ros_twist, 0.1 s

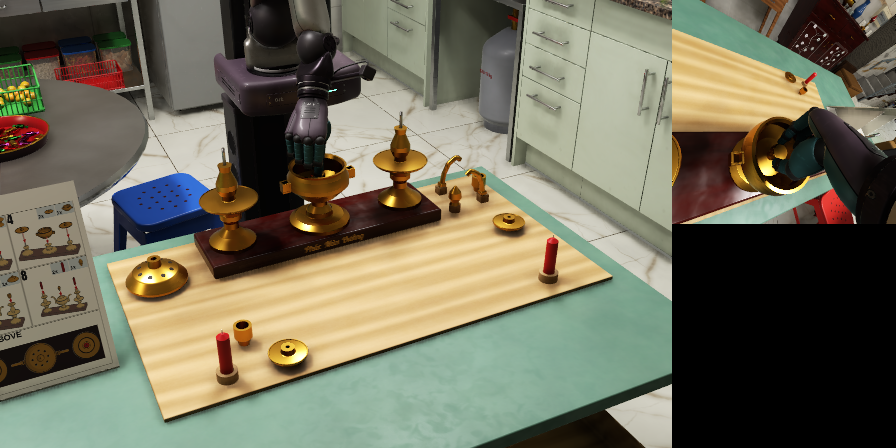R 422 -48 146, 0 0 -100, 85 -52 0, 12, tips 13 26 125, 17 61 127, 7 44 70, -10 42 62, -22 41 56. Base. Camera 1680 -517 809, -80 32 -50, 38 92 -3

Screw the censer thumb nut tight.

twist: {linear: {x: 0.000, y: 0.000, z: 0.000}, angular: {x: 0.00, y: 0.00, z: 0.00}}
gripper: {position: 0.013}
thumb: {thumb_x: 0.008, thumb_y: -0.021, thumb_z: 0.001}
index: {index_x: 0.005, index_y: 0.025, index_z: 0.000}
middle: {middle_x: 0.000, middle_y: 0.000, middle_z: 0.000}
ring: {ring_x: 0.000, ring_y: 0.000, ring_z: 0.000}
little: {little_x: 0.000, little_y: 0.000, little_z: 0.000}
cmd_vel: {linear: {x: 0.000, y: 0.000}, angular: {z: 0.00}}
